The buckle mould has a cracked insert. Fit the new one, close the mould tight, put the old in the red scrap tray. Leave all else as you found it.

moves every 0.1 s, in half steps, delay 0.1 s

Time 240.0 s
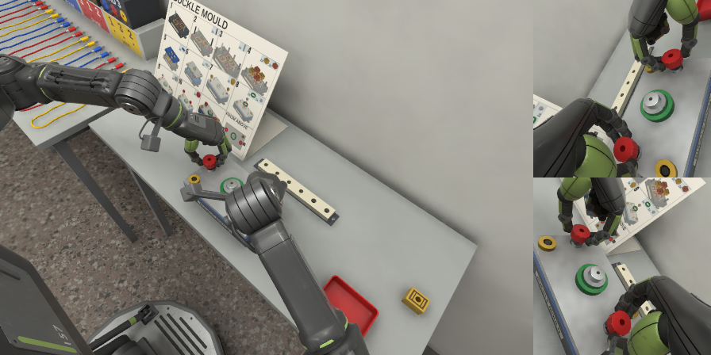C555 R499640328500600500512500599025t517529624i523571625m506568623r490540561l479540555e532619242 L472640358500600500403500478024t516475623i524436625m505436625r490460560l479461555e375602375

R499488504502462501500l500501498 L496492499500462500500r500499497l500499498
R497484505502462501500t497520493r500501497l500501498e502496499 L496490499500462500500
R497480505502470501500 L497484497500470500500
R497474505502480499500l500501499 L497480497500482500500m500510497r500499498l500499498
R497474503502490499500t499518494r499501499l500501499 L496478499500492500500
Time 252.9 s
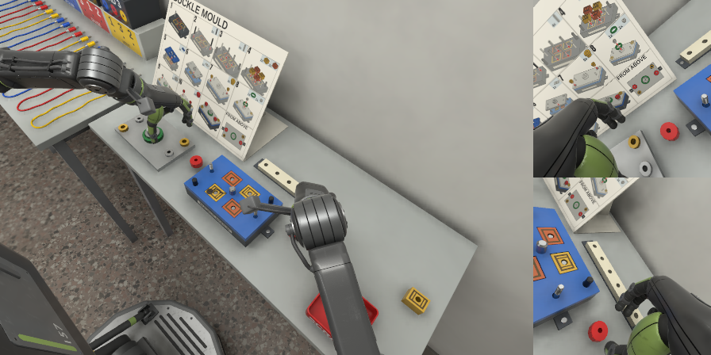C555 R522641323500600500521500598041t515519624i523575625m506575625r490540566l478540559e535616228 L451635376492599491432488427081t515501625i524405625m506405625r490460566l479461559e363596374

L588486440492500506500
L587496436
L585500433e607498495
L585502433e604494488
L583502435
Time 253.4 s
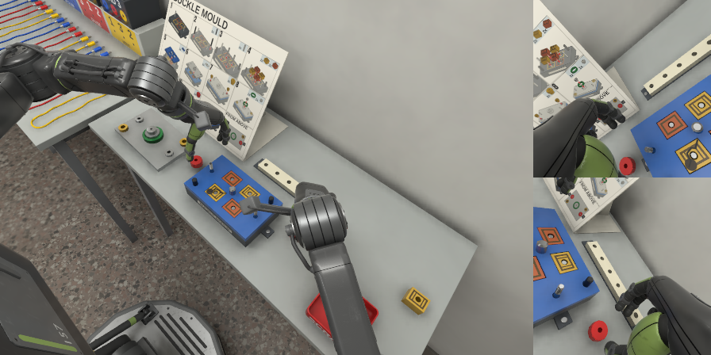C555 R522640323500600500521500598041t515519624i523575625m506575625r490540566l478540559e535616228 L475633359488599488433483428081t515501625i524405625m506405625r490460566l479461559e393596375

L578506438
L568510445
L541522467
L516530488
L501520498
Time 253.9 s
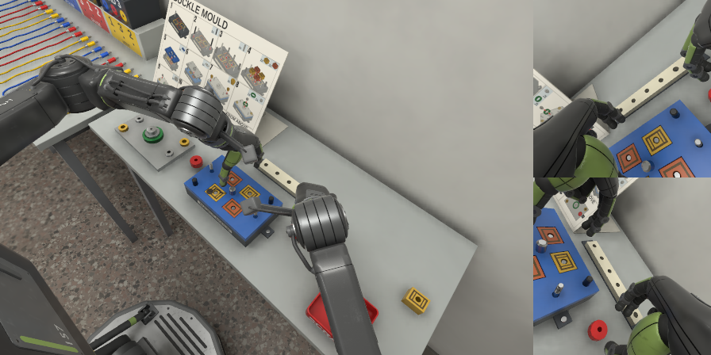C555 R522640323500600500521499598041t515519624i523575625m506575625r490540566l478540559e535616228 L490638348488599488433483428081t515501625i524405625m506405625r490460566l479461559e410598370

L496506501
hold
L498498499
L498500499
L498510499
L498522499
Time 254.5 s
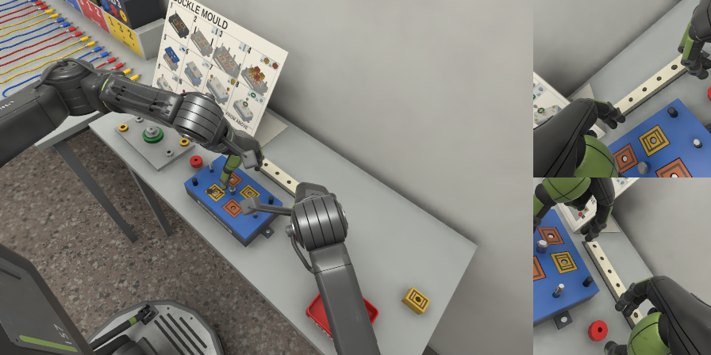C555 R522640323500600500521500598041t515519624i523575625m506575625r490540566l478540559e535617228 L490640348489599488433484428081t515501625i524405625m506405625r490460566l479461559e410600370

L498528499
L498530499t500496500i500506500m500505500
L496528499
L496524499t500496500i500506500m501505500
L498514499500500500500t500496500i500506500m501505500
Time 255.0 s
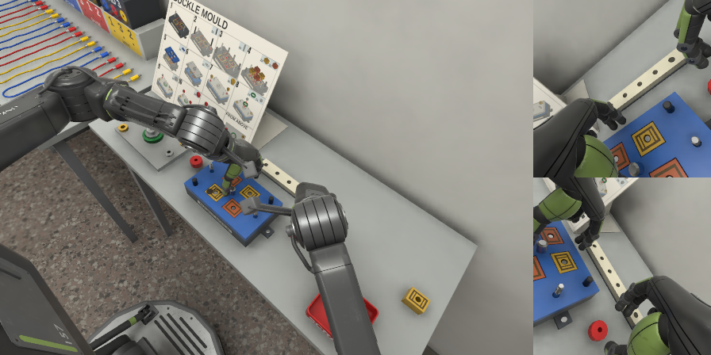C555 R522640323500600500521500598041t515519624i523575625m506575625r490540566l478540559e535617228 L490648348489599488433484428073t515498625i524410625m506409625r490460566l479461559e409604370

Lt500496500i500501500m500505500
Lt500496500m499500500
Lt500496500i500503500m500502500
Lt501485500i499510500m500508499r500500498l500500498
Lt502474498i499516500m500515498r500500497
Lt502470496i499518499m500517497l501500497
Lt502470496i499518499m500517497r500500497
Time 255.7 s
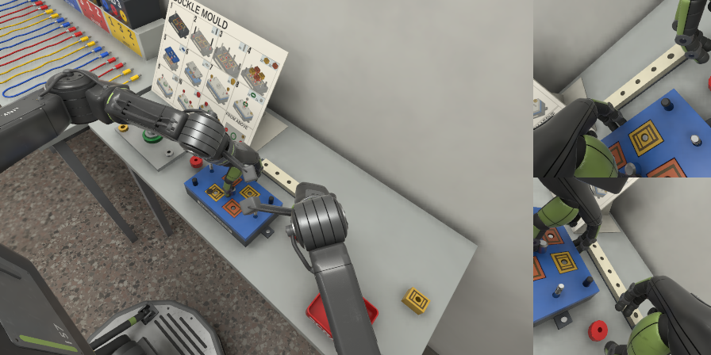C555 R522640323500600500521500598041t515519624i523575625m506575625r490540566l478540559e535617228 L490649349489599488433484428065t515493625i524413625m506413625r490460563l478461558e409604369

Lr500500497l501499498
Ll501499498
L499494498r500499497l500499498
L499490498e504486501
L498482499r500499497l500500498e501484502
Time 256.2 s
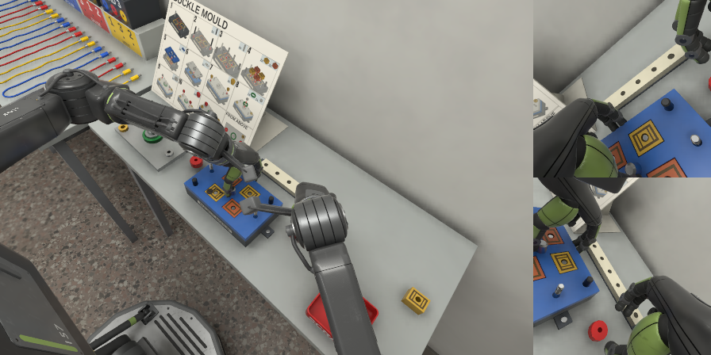C555 R522640323500600500521500598041t515519624i523575625m506575625r490540566l478540559e535616228 L490649348489599488433484428065t515493625i524413625m507413625r490459560l479460554e409603370

L498472499
L498466499r500499498l500499498
L498460499
L498460499
L498464499r500499499l500499499
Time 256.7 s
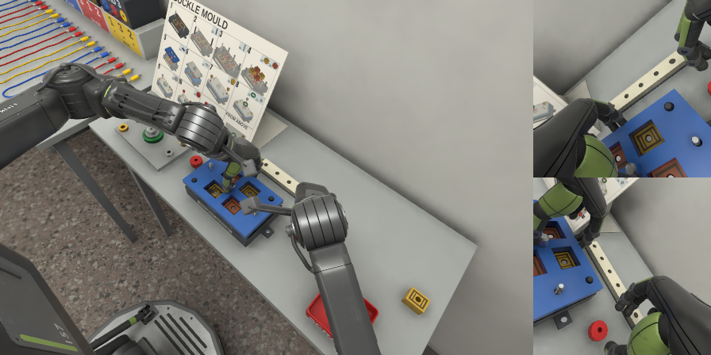C555 R522640323500600500521500598041t515519624i523575625m506575625r490540566l478540559e535616228 L490643348489599488433484428065t515493625i524413625m507413625r490458557l478459552e409600370

L498468499
L498468499498500501500
L498468499
L500470500
L498480499
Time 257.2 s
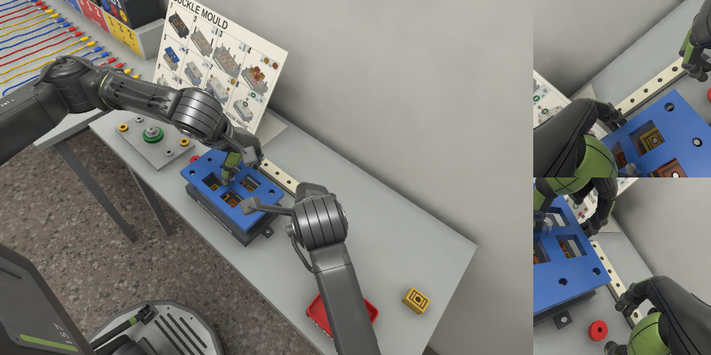C555 R522640323500600500521500598041t515519624i523575625m506575625r490540566l478540559e535616228 L490636348489599488433483428065t515493625i524413625m507413625r490457556l478458551e410597370

hold
hold
hold
L487494509
R498494499 L475492518
